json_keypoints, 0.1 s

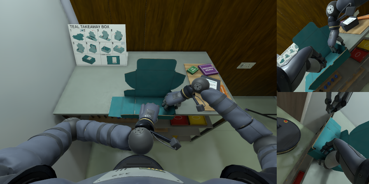R 432 -190 842, 0 -8 -100, 2 100 -8, 26, tips 14 27 125, 21 68 125, 4 67 126, -13 63 122, -28 64 109. L 348 -69 940, 30 -9 -95, -91 29 -31, 0, tips 14 -43 124, 22 -52 126, 4 -53 125, -12 -51 122, -28 -53 109. Base. Head 0 54. Camera 123 0 1438, 59 0 -81, 0 -100 0
{"right": {"points": [431.7, -180.3, 961.5, 431.2, -213.4, 843.9, 432.0, -167.6, 840.0], "thumb": [14.4, 26.6, 124.7], "index": [20.9, 68.3, 125.4], "middle": [3.9, 67.0, 125.8], "ring": [-12.6, 63.3, 121.7], "little": [-27.7, 64.1, 109.0]}, "left": {"points": [312.2, -58.1, 1054.3, 338.5, -66.3, 937.1, 356.7, -72.0, 943.2], "thumb": [14.3, -42.9, 123.9], "index": [21.8, -52.0, 126.0], "middle": [3.8, -52.7, 125.1], "ring": [-12.4, -50.9, 121.9], "little": [-27.6, -53.3, 108.8]}, "base": [0.0, 0.0, 0.000], "head": [0.000, 0.943]}

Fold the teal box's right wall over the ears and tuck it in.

{"right": {"points": [431.1, -180.4, 958.3, 430.2, -212.4, 840.6, 431.1, -168.8, 836.9], "thumb": [15.1, 29.1, 124.0], "index": [20.9, 67.8, 125.1], "middle": [3.9, 66.7, 125.7], "little": [-27.7, 63.9, 109.0]}, "left": {"points": [312.4, -58.4, 1054.1, 338.5, -66.3, 936.8, 357.1, -72.2, 943.2], "thumb": [15.3, -47.1, 122.6], "index": [21.4, -48.9, 125.0], "middle": [3.9, -52.5, 124.2], "ring": [-12.4, -50.8, 121.9], "little": [-27.6, -53.2, 108.8]}}
